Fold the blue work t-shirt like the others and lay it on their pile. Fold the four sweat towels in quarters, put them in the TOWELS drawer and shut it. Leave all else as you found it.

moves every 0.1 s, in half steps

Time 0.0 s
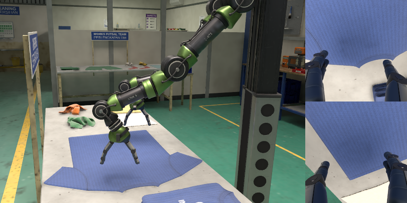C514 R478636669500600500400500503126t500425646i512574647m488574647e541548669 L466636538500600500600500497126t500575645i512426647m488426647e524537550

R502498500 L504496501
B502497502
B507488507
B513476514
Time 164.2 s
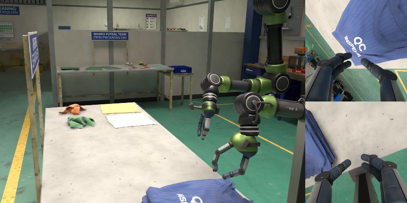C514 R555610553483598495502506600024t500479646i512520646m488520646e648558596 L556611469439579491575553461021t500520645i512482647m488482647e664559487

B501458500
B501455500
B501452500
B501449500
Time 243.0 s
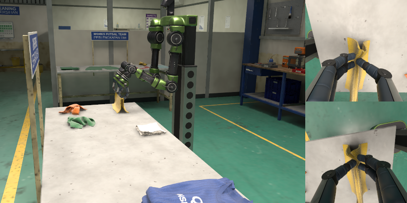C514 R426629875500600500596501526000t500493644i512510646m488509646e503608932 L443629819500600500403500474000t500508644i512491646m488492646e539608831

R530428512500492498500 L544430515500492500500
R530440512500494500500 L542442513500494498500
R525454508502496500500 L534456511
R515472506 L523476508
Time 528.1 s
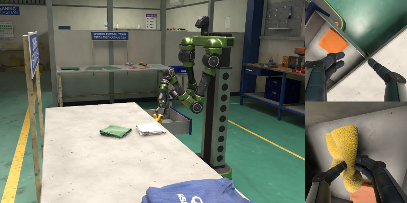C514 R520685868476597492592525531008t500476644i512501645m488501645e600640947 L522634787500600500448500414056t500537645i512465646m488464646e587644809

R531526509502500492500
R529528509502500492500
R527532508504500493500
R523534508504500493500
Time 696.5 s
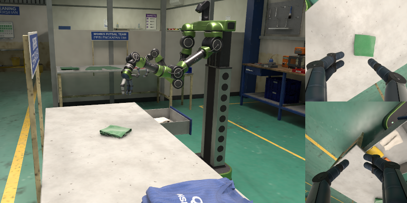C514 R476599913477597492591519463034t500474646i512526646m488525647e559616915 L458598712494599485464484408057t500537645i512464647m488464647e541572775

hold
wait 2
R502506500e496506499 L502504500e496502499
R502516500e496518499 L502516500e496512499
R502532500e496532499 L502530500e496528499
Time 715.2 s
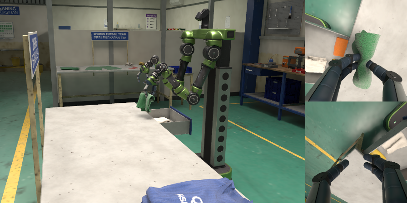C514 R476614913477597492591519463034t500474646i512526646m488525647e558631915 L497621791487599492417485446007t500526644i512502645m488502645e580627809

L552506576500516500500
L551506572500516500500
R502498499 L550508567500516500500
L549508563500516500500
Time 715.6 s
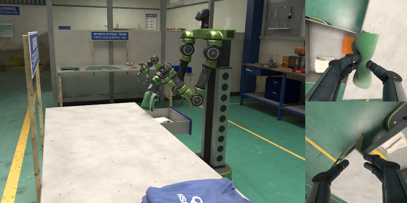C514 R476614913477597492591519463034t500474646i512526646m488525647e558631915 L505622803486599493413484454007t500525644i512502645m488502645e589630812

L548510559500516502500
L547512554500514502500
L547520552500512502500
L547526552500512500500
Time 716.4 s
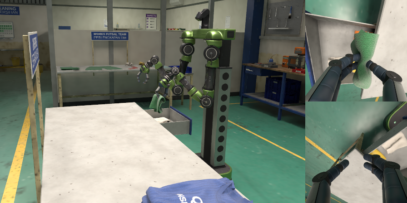C514 R476614913477597492591519463034t500474646i512526646m488525647e558631915 L520631820484598494408483466006t500525644i512502645m488502645e609633813

L519544515500508502500
L513548507
L507550504501502502500
L506554501
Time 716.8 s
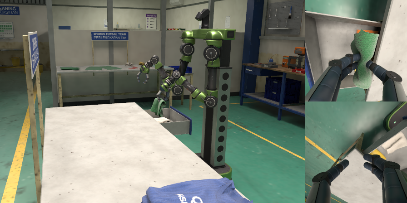C514 R476614913477597492591519463034t500474646i512526646m488525647e558631915 L522640821483598494407482468006t500525644i512502645m488502645e618633810

L506552501
L506550501
L504544501500502502500
L502540500
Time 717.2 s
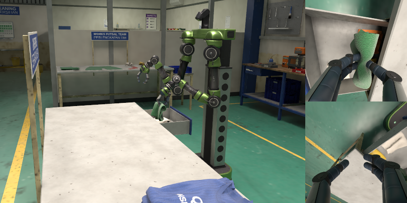C514 R476614913477597492591519463034t500474646i512526646m488525647e558631915 L522648822482598494407481468006t500525644i512502645m488502645e623633809

L502534500
L502528500500500502500
L502516500
hold
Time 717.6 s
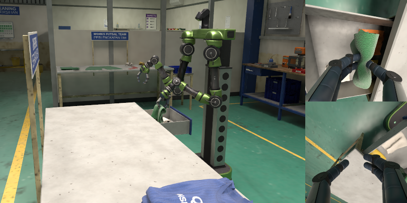C514 R476614913477597492591519463034t500474646i512526646m488525647e558631915 L522653822482598494407481468006t500525644i512502645m488502645e626632808

hold
hold
hold
hold
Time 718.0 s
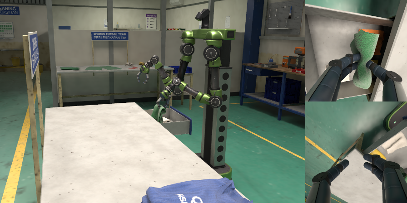C514 R476614913477597492591519463034t500474646i512526646m488525647e558631915 L522653822481598494407481468006t500525644i512502645m488502645e626632808

hold
hold
hold
L500506498
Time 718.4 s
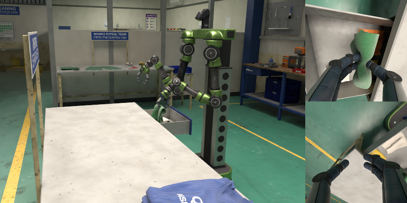C514 R476614913477597492591519463034t500474646i512526646m488525647e558631915 L522653822481598494407481468006t500525644i512502645m488502645e626632808

L499514498498502501500
L495524497497500503500
L493530496497500505500
L492534498498500508500
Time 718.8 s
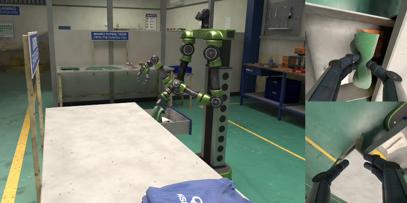C514 R476614913477597492591519463034t500474646i512526646m488525647e558631915 L521657821480598493408479468006t500525644i512502645m488502645e627632807

L492536498498502508500
L492536498498502510500
L493536496498502510500
L495536497498500510500
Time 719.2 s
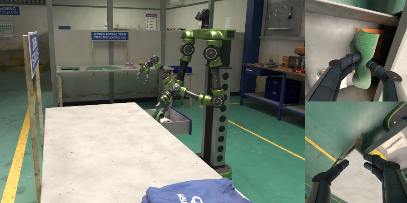C514 R476614913477597492591519463034t500474646i512526646m488525647e558631915 L519664820475596492409474469006t500526644i512503645m488502644e630632806

L496534499498500508500
L504532501498500508500
L511528505496502507500
L521526505
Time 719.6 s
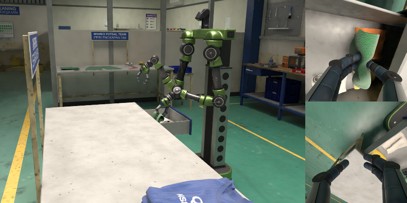C514 R476614913477597492591519463034t500474646i512526646m488525647e558631915 L519669821471595490410469469006t500526644i512503645m488502644e633631805

L527524508499500506500
L531524509
L531524509
L530522511
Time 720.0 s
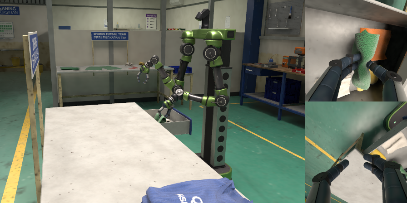C514 R476614913477597492591519463034t500474646i512526646m488525647e558631915 L524674822469595490411468469006t500526644i512503645m488502644e637630802

L532522512500502498500
L532522512
L533522510501500496500
L531518509501500496500
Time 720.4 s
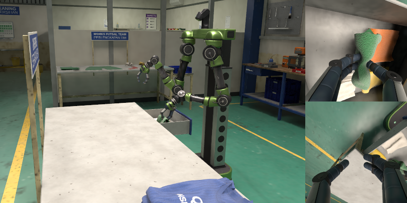C514 R476614913477597492591519463034t500474646i512526646m488525647e558631915 L530678824471595491410469469006t500526644i512503645m488502644e640629799

L525514508
hold
hold
L504500501
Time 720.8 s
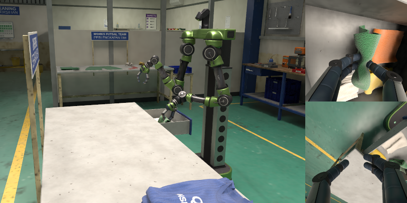C514 R476614913477597492591519463034t500474646i512526646m488525647e558631915 L532679825472595491410470469006t500526644i512503645m488502644e641628798

hold
hold
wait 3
L509500504500500498500
L517502506501500496500
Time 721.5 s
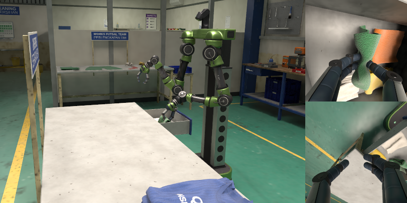C514 R476614913477597492591519463034t500474646i512526646m488525647e558631915 L533679825472596491410471469006t500526644i512503645m488502644e641628798

L527506508501500494500
L531510509502500492500
L532514512502502490500
L532514512502502490500
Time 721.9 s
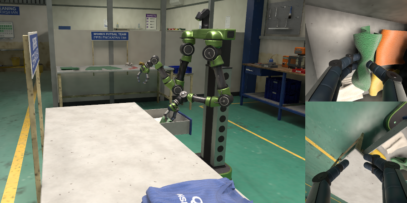C514 R476614913477597492591519463034t500474646i512526646m488525647e558631915 L538681827477597492408476469006t500526644i512503645m488502645e642627796

L532516512505500489500
L533518510505500489500
L533520510505500487500
L531522509503502486500
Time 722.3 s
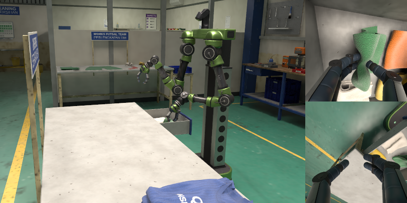C514 R476614913477597492591519463034t500474646i512526646m488525647e558631915 L543684829484599495407483468006t500525643i512503645m488502645e643627794

L524524510505502487500t500477492
L519526507505500489500
L511530505505500489500
L508532502502500490500
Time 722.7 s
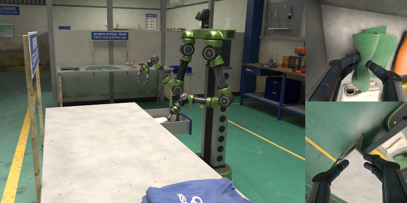C514 R476614913477597492591519463034t500474646i512526646m488525647e558631915 L546689830491600498406491468006t500525643i512502645m488502645e643627795

L504530501502500492500
L504526501501500494500
L502516500m500517490
hold
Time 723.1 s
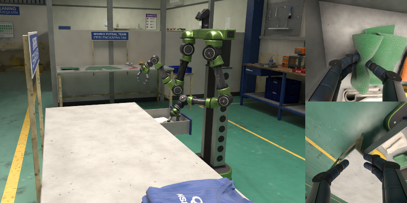C514 R476614913477597492591519463034t500474646i512526646m488525647e558631915 L546693830494600498406494467006t500525643i512502646m488502645e642627796

hold
hold
L502496500500502498500
L502488499
L502476499
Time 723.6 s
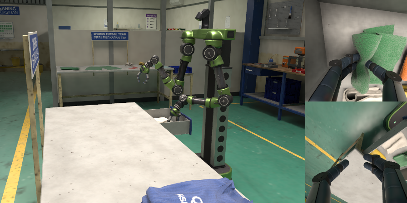C514 R476614913477597492591519463034t500474646i512526646m488525647e558631915 L547692830495600498405495468006t500525643i512502646m488502645e642628796

L502466499
L504458499500500498500
L506456499
L508454500500500498500
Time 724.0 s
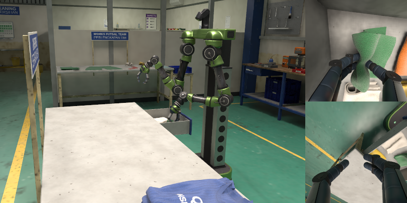C514 R476614913477597492591519463034t500474646i512526646m488525647e558631915 L547685830496600499405495468006t500525643i512502646m488501645e642627796

L508454500500500498500
L510452502501500496500
L512452503501500494500
L513454505
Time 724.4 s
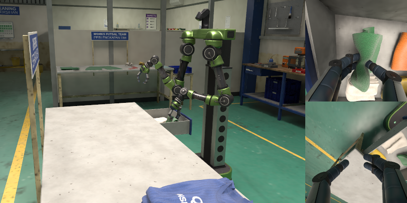C514 R476614913477597492591519463034t500474646i512526646m488525647e558631915 L549677830498600499405498467006t500525643i512502646m488501645e643627796

L515454506501500494500
L519454507
L521456507503502495500
L523458506503502495500
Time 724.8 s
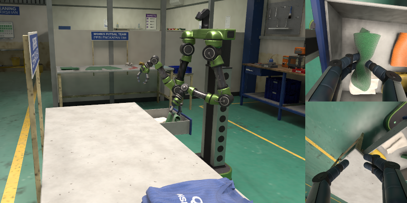C514 R476614913477597492591519463034t500474646i512526646m488525647e558631915 L552670831501600501405501468006t500524643i512502646m488501645e643627795

L523460506502500492500
L523462508502500492500
L522466509502500492500
L521474507
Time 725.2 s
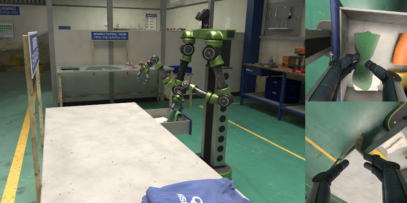C514 R476614913477597492591519463034t500474646i512526646m488525647e558631915 L555664832505600502406505468006t500524643i512502646m488501646e642627795

L517480506501500496500
L512488503
hold
hold
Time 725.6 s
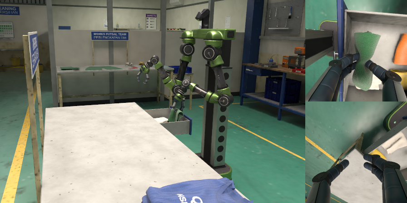C514 R476614913477597492591519463034t500474646i512526646m488525647e558631915 L557662833506600502406506467006t500524643i512502646m488501646e642627794

L502498500
hold
hold
hold
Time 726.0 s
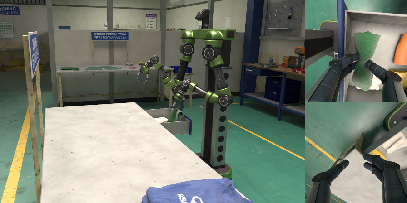C514 R476614913477597492591519463034t500474646i512526646m488525647e558631915 L557662833506600502406506467006t500524643i512502646m488501646e642627794

hold
hold
hold
hold
hold
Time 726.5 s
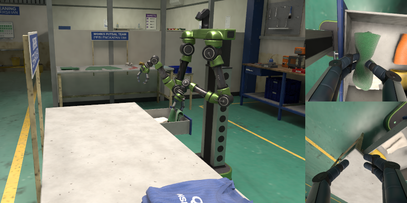C514 R476614913477597492591519463034t500474646i512526646m488525647e558631915 L557662833506600502406506467006t500524643i512502646m488501646e642627794

hold
hold
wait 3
L492496498500502502500
L479494495499502506500
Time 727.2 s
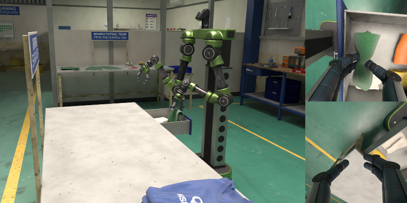C514 R476614913477597492591519463034t500474646i512526646m488525647e558631915 L556661832505600502405506468006t500524643i512502646m488501646e642627794

L463492491498504510500
L451490488497504512500
L442490486494504515500
L434490484494504517500
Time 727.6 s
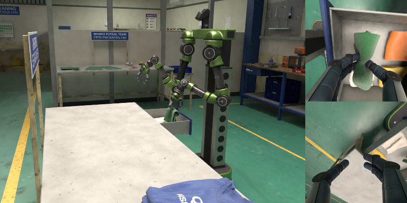C514 R476614913477597492591519463034t500474646i512526646m488525647e558631915 L547660830499600500405499470006t500524643i512502646m488501645e639629798

L430492483493506519500
L430494481494506517500
L430496481494506517500
L430498481494506517500t500477491
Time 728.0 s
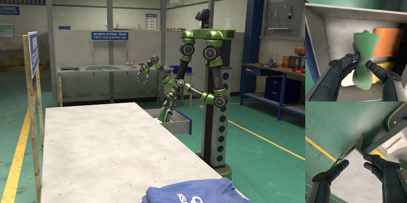C514 R476614913477597492591519463034t500474646i512526646m488525647e558631915 L535659827489599497404488473006t500525644i512502646m488502645e635630802

L428500481494506517500
L430502481492506517500
L434504484492506515500
L440506486495506513500
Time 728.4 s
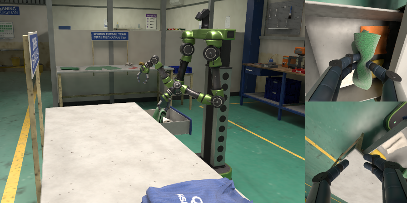C514 R476614913477597492591519463034t500474646i512526646m488525647e558631915 L522660824480598493405479477006t500525644i512502645m488502645e630632806

L449506488495504511500
L462506489496504509500
hold
L493502496499502504500
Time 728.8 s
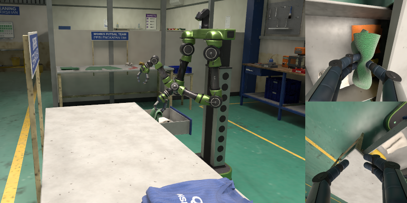C514 R476614913477597492591519463034t500474646i512526646m488525647e558631915 L516661823476597492406475479006t500525644i512502645m488502645e626632808

hold
hold
L502498500500500502500
hold
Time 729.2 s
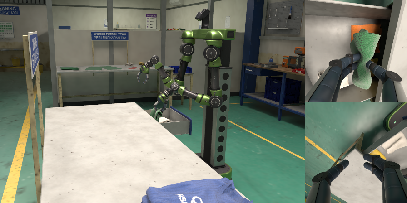C514 R476614913477597492591519463034t500474646i512526646m488525647e558631915 L515661822475597492406474479006t500525644i512502645m488502645e627632808

hold
hold
hold
hold
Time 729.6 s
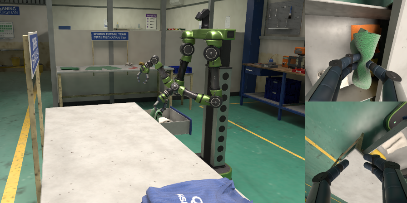C514 R476614913477597492591519463034t500474646i512526646m488525647e558631915 L515661822475597492406474479006t500525644i512502645m488502645e627632808

hold
hold
hold
hold
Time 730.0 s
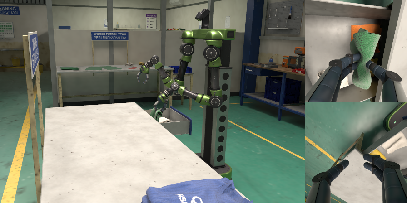C514 R476614913477597492591519463034t500474646i512526646m488525647e558631915 L515661822475597492406474479006t500525644i512502645m488502645e627632808

hold
hold
L500504500
L500510500500500502500
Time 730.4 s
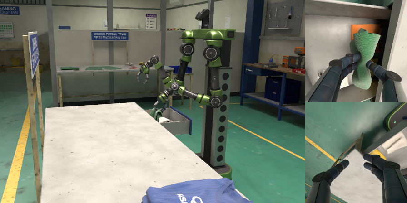C514 R476614913477597492591519463034t500474646i512526646m488525647e558631915 L515661822475597492406474479006t500525644i512502645m488502645e627632808

L500516500499500504500
L500522500
L500524500499502506500
L502524500
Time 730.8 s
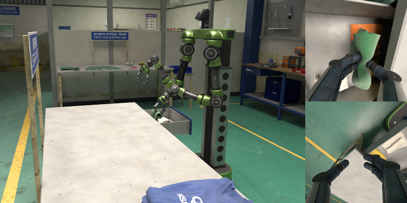C514 R476614913477597492591519463034t500474646i512526646m488525647e558631915 L515665822473596491406472479006t500525644i512502645m488502645e628632807

L506522499499500506500
L510522500499496504500
L518520502499494504500
L524518504501494502500
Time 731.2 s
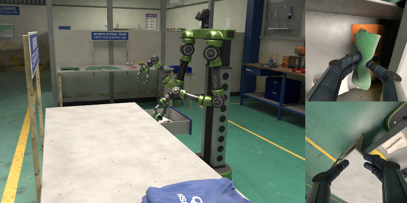C514 R476614913477597492591519463034t500474646i512526646m488525647e558631915 L517669823471595490408470477006t500525644i512502645m488502645e630632806

L530516503501494502500
L532516504501494502500
L532514504501494502500
L531514501501494502500
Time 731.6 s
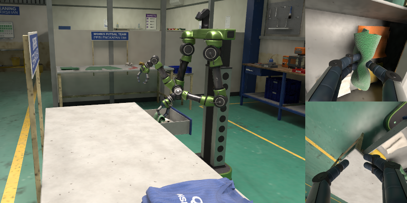C514 R476614913477597492591519463034t500474646i512526646m488525647e558631915 L522672823471595490409469473006t500525644i512503645m488502645e635630804

L531514501501492502500
L529512501501492502500
L529512501501492502500
L529512501504492501500
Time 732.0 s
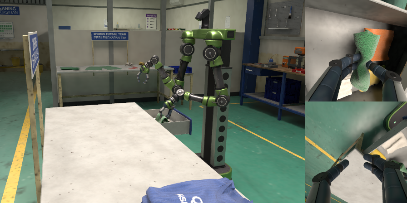C514 R476614913477597492591519463034t500474646i512526646m488525647e558631915 L527674823470595490411468468006t500525644i512503645m488502645e638629801

L530512503504490501500
L530512503
L530514505502494499500
L529514507503496497500
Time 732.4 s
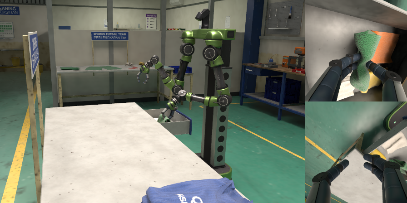C514 R476614913477597492591519463034t500474646i512526646m488525647e558631915 L531677824471595491412469464006t500525644i512503645m488502645e641628798

L531516509503496495500
L531516509502500492500
L531518509502500492500
L531518509502502490500
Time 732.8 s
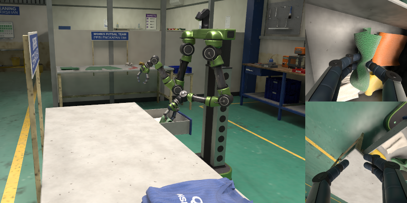C514 R476614913477597492591519463034t500474646i512526646m488525647e558631915 L537680825475596492411474463006t500525644i512503645m488502645e642627796

L531520509502502490500
L529520509502502490500
L529520509505502489500
L528522511505504487500
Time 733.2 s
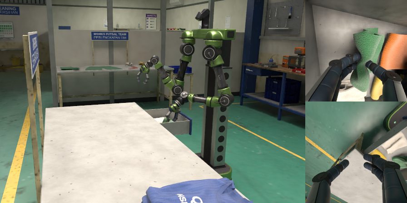C514 R476614913477597492591519463034t500474646i512526646m488525647e558631915 L542683827481598494409480464006t500525644i512502645m488502645e643627794

L528522511505504487500
L524524510503504486500
L520526509503504486500
L513526505503504488500
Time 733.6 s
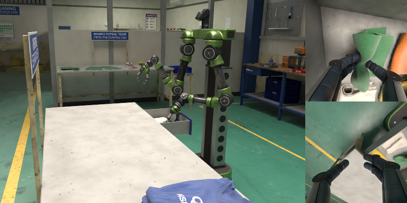C514 R476614913477597492591519463034t500474646i512526646m488525647e558631915 L546688829489599496407489466006t500524644i512502646m488501645e643627794

L509528504504502491500
L508528502504502493500
L506524501502502492500
L504520501501502494500
